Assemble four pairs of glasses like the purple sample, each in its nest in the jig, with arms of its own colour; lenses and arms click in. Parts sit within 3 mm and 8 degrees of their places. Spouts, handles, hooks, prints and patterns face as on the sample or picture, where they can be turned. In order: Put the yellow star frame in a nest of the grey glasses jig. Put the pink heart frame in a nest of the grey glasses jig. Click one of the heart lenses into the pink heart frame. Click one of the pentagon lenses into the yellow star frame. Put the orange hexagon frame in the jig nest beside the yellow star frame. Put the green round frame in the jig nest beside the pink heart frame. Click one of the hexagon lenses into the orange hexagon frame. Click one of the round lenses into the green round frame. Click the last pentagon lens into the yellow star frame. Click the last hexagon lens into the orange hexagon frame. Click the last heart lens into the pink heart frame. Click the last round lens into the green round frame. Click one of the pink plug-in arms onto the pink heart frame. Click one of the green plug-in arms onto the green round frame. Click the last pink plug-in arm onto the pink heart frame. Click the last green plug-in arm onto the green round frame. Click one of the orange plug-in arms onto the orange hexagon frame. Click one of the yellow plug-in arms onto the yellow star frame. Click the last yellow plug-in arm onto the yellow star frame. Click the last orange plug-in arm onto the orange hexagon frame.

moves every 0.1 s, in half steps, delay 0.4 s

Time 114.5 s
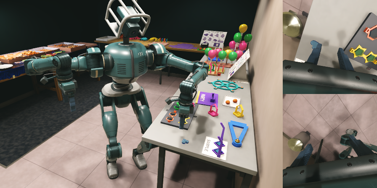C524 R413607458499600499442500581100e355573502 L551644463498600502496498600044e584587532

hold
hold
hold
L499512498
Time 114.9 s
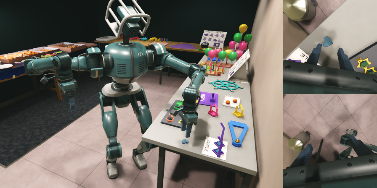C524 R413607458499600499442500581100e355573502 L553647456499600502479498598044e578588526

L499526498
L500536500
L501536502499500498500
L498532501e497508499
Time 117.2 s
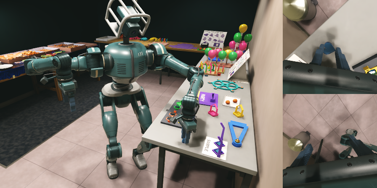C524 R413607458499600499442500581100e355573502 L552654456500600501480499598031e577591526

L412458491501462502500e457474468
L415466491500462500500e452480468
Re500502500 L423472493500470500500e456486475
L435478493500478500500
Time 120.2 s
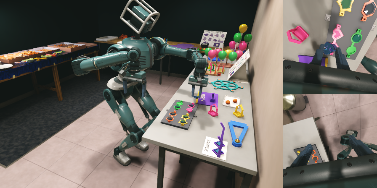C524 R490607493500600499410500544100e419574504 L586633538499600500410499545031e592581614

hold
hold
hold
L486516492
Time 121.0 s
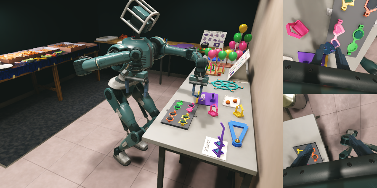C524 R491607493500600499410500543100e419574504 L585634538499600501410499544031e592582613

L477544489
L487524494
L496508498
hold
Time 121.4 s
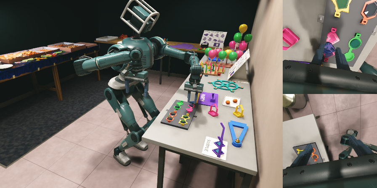C524 R491607493500600499410500543100e419574504 L577646534500600501410499544031e587588608

L500500500
L500502500
L500510500
L500520500
L500522500
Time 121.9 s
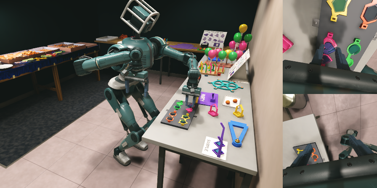C524 R491607493500600499410500543100e419574504 L576649534500600501410499544031e586590608

L500520500
L500514500
L500514500
L500518500
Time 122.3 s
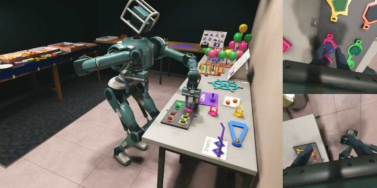C524 R491607493500600499410500543100e419574504 L575652534499600501410499544031e586592608

L498522501
L500532500
L500540500
L500542500
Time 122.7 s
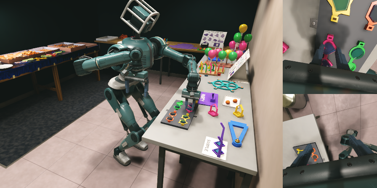C524 R491607493500600499410500543100e419574504 L575655534500600501410499544031e586593607

hold
hold
hold
L500522500e502502503
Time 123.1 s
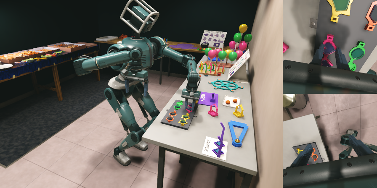C524 R490607494500600499410501543100e419573504 L575655534500600501410500544031e585594607

L500506500
L498502501
L500500500500500500510
L500500500500500500508
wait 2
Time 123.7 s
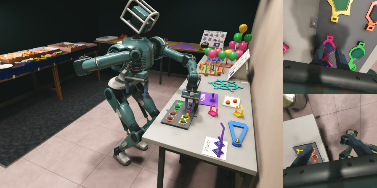C524 R491607493500600499410500543100e419574504 L575655534500600501410499544031e586593607

L500496500
L501478502
L504458510
L520450540
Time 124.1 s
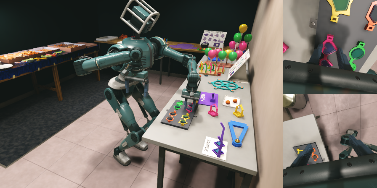C524 R491607493500600499410500543100e419574504 L575655534500600501410499544039e586593607

L536454570
L546460589e565480589
L548466597500498500500e559478593
L548470600
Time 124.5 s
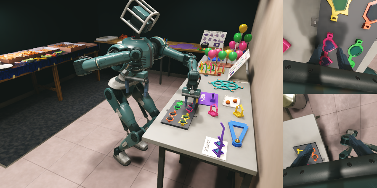C524 R491607493500600499410500543100e419574504 L576649535500600501410500544039e589590611

L549470602501498502500
L550470601501498502500
L549472599501498502507
L549476599
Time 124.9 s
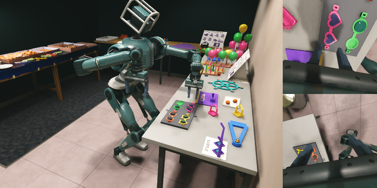C524 R491607493500600499410500543100e419574504 L587640557500600500410500543039e602586631

L549480602502498499500
L549484602e503488604
L550488601501498502500e496484604
L550492601501498502500
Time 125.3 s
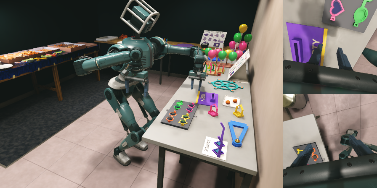C524 R491607493500600499410500543100e419574504 L596634576499600500409500542046e607584653

L551496602
L550498603502498499500
L550500603500496500500
L550500601
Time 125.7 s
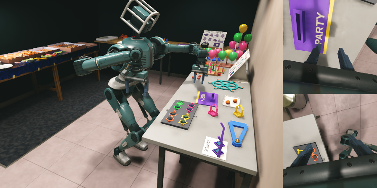C524 R491607493500600499410500543100e419574504 L606631598499600500409499541046e606581675

L550500601
L551502602502498499500
L551502602
L551504602500496500500
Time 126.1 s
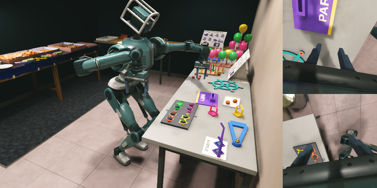C524 R491607493500600499410500543100e419574504 L616630620499600500408499539046e599581695

L550508603
L549512599
L550516601502498499500
L550522601
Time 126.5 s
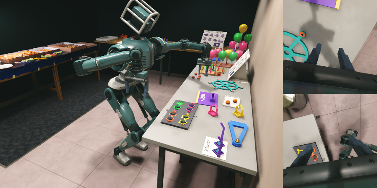C524 R491607493500600499410500543100e419574504 L627630642499600500407499538046e590580709

L549526599502498499500
L548528597
L549530599500498500500
L548532600500498500500
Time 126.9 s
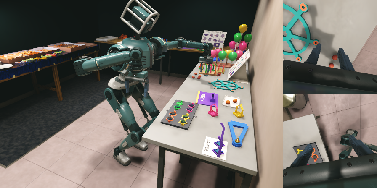C524 R491607493500600499410500543100e419574504 L637633664499600500407499536046e583579717

L547532598502498499500
L544528590
L541524578
L532520563
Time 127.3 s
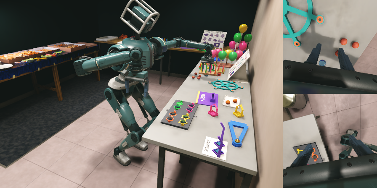C524 R491607493500600499410500543100e419574504 L647639685498600500406499535046e581579719

L524516546
L513508525
hold
L500500500
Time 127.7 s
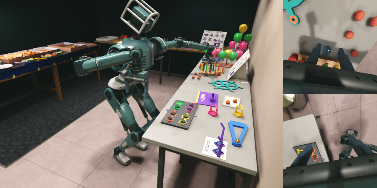C524 R491607493500600499410500543100e419574504 L656645704499600500406499534046e583580716

hold
L500502500
L500514500
L498526501
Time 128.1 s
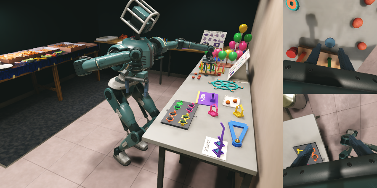C524 R491607493500600499410500543100e419574504 L658647709499600501406499535046e584581715

L497534499
L499536498
L502532499
L500526500
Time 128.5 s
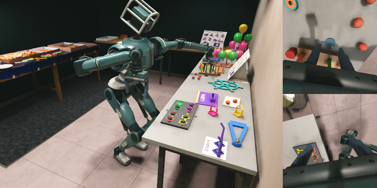C524 R491607493500600499410500543100e419574504 L658650709499600501406499535046e585581715

L498516501
L500508500
hold
hold
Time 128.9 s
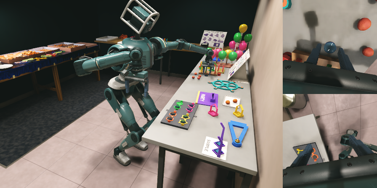C524 R491607493500600499410500543100e419574504 L658656709499600501406499535046e586582714

L500500500500500500460
L500500500500500500460
L500500500500500500460
L500500500500500500465
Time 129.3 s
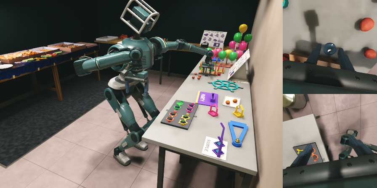C524 R491607493500600499410500543100e419574504 L658657709499600501406499535046e586582714

hold
hold
L500478500
L497456495
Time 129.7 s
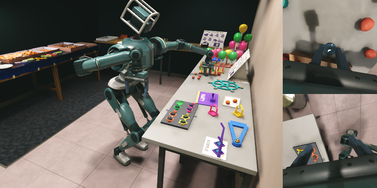C524 R491607493500600499410500543100e419574504 L658657709499600501406499535032e586582714

L485440476500502500500
L471434452500506500500
L458436436500514500500
L451446424498522501500
L447460418498534501500
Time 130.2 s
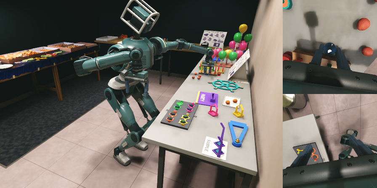C524 R491607493500600499410500543100e419574504 L657651708499600501406499535032e584581716

L445470412498544501500
L444480410499550503500
L442488406501554502500
L441496407500554500500
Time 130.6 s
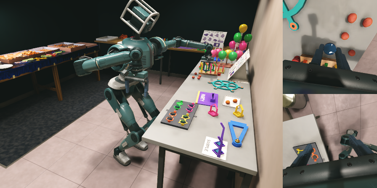C524 R491607493500600499410500543100e419574504 L648639694500600501411499546032e578577721

L442500409498554501500
L441502407498554501500
L442502406498554501500
L443500408498554501500
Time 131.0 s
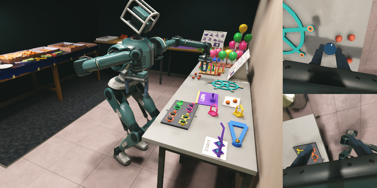C524 R491607493500600499410500543100e419574504 L637635674500600501434499576032e579577720

L441500407501554502500
L442500409501552502500
L443500408500552500500e545514447
L444500410498554501500e545508439
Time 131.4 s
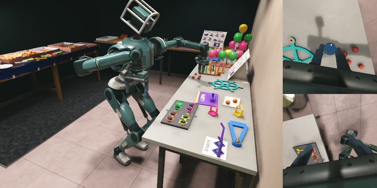C524 R491607493500600499410500543100e419574504 L623635652499600500475499597032e584580716

L442500409498554501500
L442500409500554500500
L441500407500554500500
L441504407498554501500
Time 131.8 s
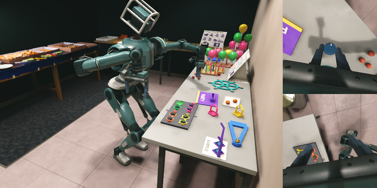C524 R491607493500600499410500543100e419574504 L612635634499600501509499600032e594583704

L443508408498552501500
L443512411500552500500
L443514411500552500500
L443516411498554501500
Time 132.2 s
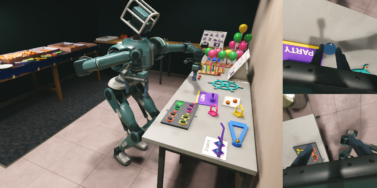C524 R491607493500600499410500543100e419574504 L600635614499600501547499588032e603587686

L443520408498554501500
L444524410500552500500e494510398
L443526411500550500500e485508396
L444526413497542499500
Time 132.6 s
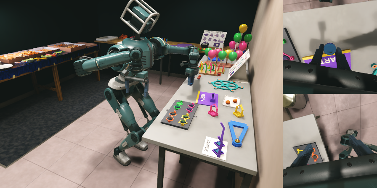C524 R491607493500600499410500543100e419574504 L588638595499600501578500563032e607591663

L447526415497532499500
L450524423498522501500
L456520433500514500500
L467516447
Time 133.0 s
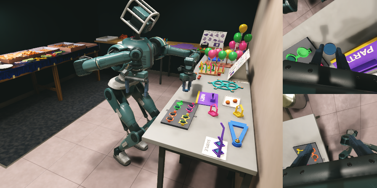C524 R491607493500600499410500543100e419574504 L576643575499600502596500529032e604593641

L476512461
L487506480
hold
L500500500
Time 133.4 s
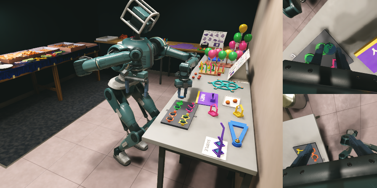C524 R491607493500600499410500543100e419574504 L566648559500600502599500515032e598595625

hold
L500502500
L502508499498500501500
L502518499498498501500
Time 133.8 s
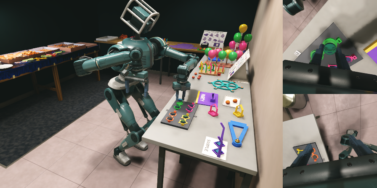C524 R491607493500600499410500543100e419574504 L564649556500600501599500515032e596596623

L502522499
L500520500
L500514500
L500512500
L500516500
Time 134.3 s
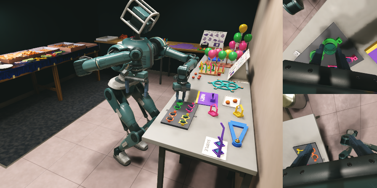C524 R491607493500600499410500543100e419574504 L564652555499600500599501516032e596598623

L500522500
L500530500
L500540500
L500542500
